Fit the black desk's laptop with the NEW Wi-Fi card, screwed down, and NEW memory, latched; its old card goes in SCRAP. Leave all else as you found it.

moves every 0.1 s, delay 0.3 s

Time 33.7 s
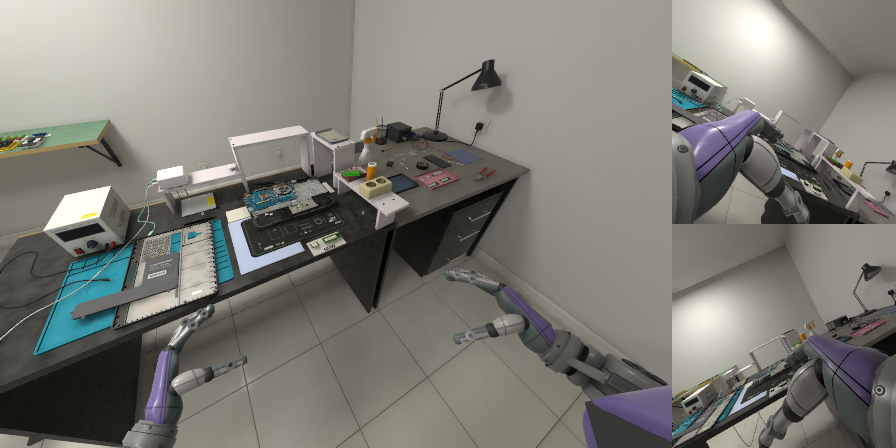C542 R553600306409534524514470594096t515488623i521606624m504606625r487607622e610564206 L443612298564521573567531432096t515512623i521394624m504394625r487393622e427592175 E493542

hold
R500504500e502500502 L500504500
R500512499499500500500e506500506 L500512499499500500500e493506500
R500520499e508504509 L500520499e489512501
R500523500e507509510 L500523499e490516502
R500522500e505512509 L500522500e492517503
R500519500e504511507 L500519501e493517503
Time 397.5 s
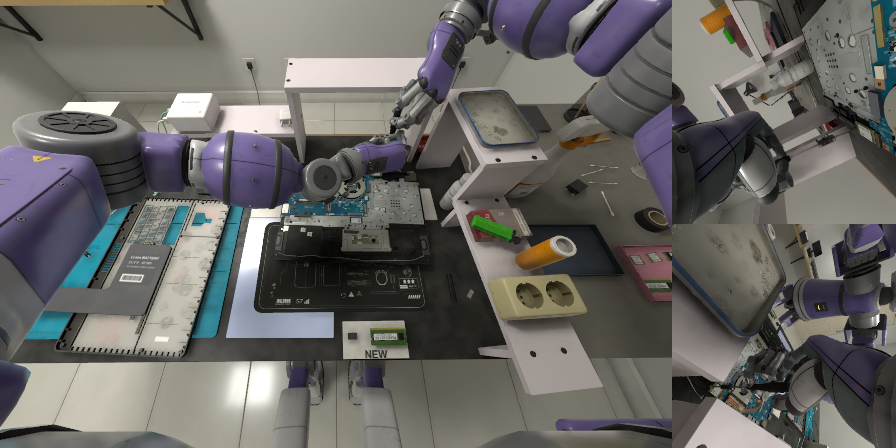C563 R527576351444583508489502401021t515529625i523564625m506565625r490540566e571529303 L528592353530514594405505530000t518463605i519446608m507455563r490457556e424553300 E500563

Rt500506500i500495500m500495500
R500500501t500506500i500495500m500495500
Rt500505500i500499500m500500499
Rt500504498i500498499m500497498
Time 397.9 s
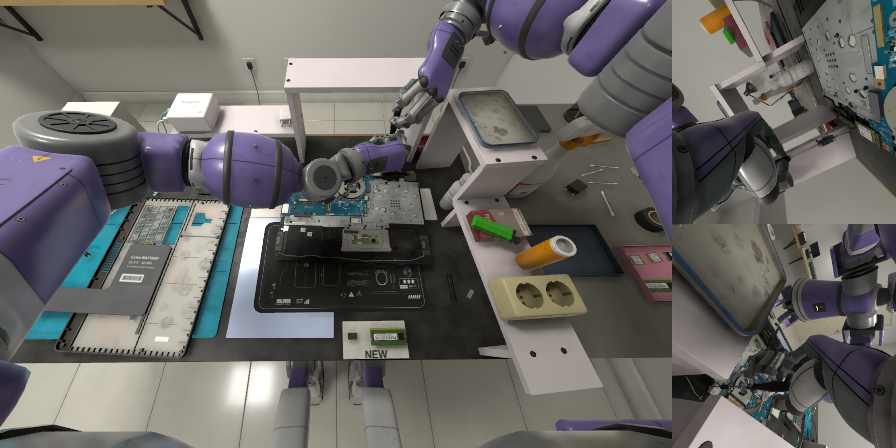C563 R527576351444582507489501401020t515530625i523564625m506565625r490540566e571530304 L528592353530514594405505530000t518463605i519446608m507455563r490457556e424553300 E500563

Rt501511496i499494498m499493497r500500498
Rt502516493i499490496m499490496r500500497
Rm499490496
Rt501515494m500490496r500500497
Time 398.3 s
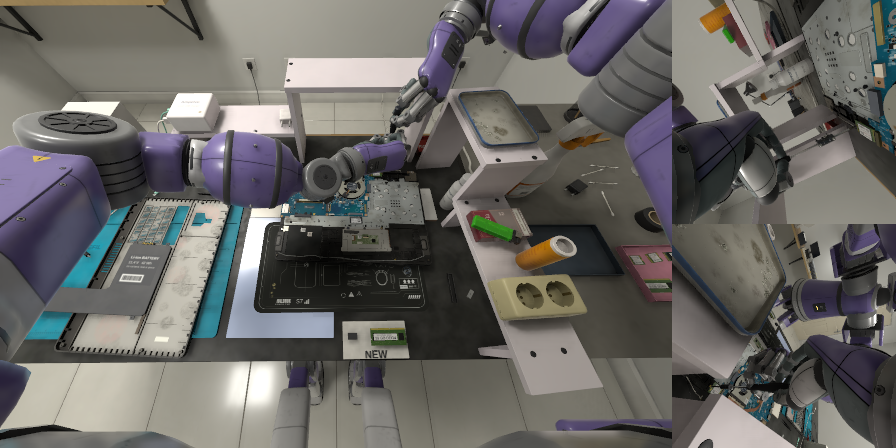C563 R527576351444582507489501401011t515536624i524561626m506563625r490540566e570529304 L528592353530514594405505529000t518463605i519446608m507455563r490457556e424553300 E500563

Ri498493498r500500497
Rr500500497
Rr500500497
hold
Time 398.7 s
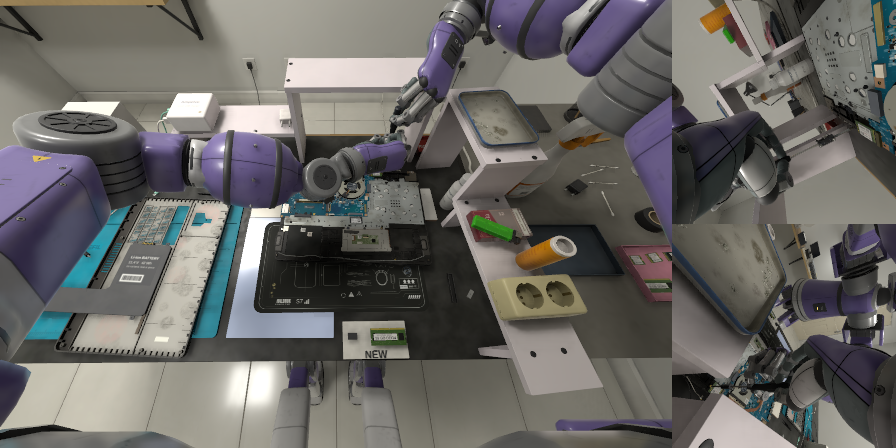C563 R527576351444582507489501401006t516539623i524558624m506561625r490540563e570530304 L528592353530514594405505530000t518463606i519446608m507455563r490457556e424553300 E500563

Rt501515494m499489495r500501497
hold
hold
R500501500t502517494m500488495r499501499 Lt503486493i504516488
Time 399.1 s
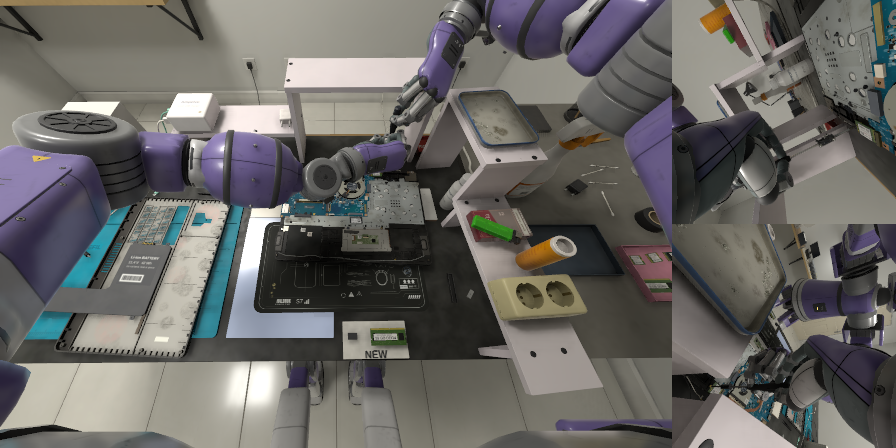C563 R527576351444582507489501401006t515539623i523558625m506561625r490540559e570529304 L528592353530514594405505530000t518463606i519446608m507455563r490457556e424553300 E500563

R500503500t502517493i499492497 Lt500500499i500501500
Rr500502499 Lt500501500i500499500
R501504501500502500500 Lt500501500i500498500
R500504500500510500500 L500501501t500502500i500498500
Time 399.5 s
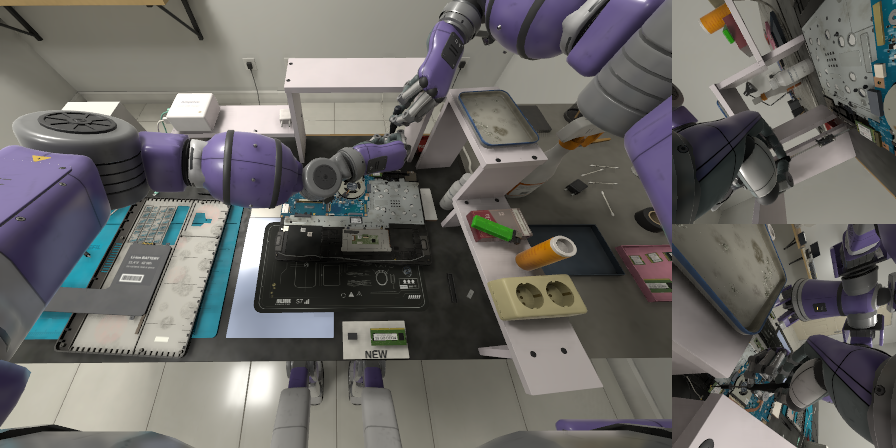C563 R527576351444582507489501401006t515539623i523558625m505561625r490541557e570530304 L528592353530514594405505530000t518463606i519447608m507455563r490457556e424553300 E500563

R500504498500520500500 L500500501t500503500i500497500
R501504495500533500500e554502472 L501497500t500508501i499492499m500501504r500502504
R500504494500543500500e560499463 L501494500t500505500m500500506r500501505
R499504494500548500500e555498459 L500496500t500501500m500500506r500501505
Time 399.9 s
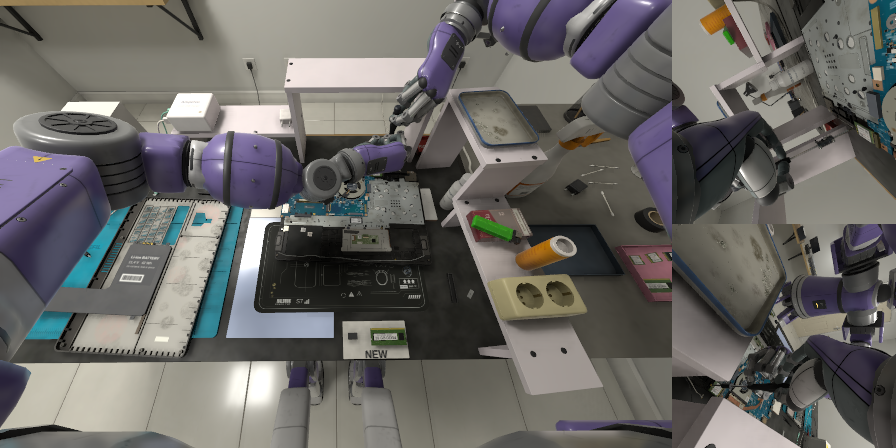C563 R527576352444582510483501401005t515539623i524557624m506561625r490543556e573530302 L528592353530515594405505530001t517465606i519444608m507455563r490457556e424553300 E500563

R497504495500547501500e543496462 Lm500500506r500501505
R497504496500546501500e533491467 Lm500501505r500501505
R497504496500543501500e521484477 Lr500501504
R496504497501536501500e512478485
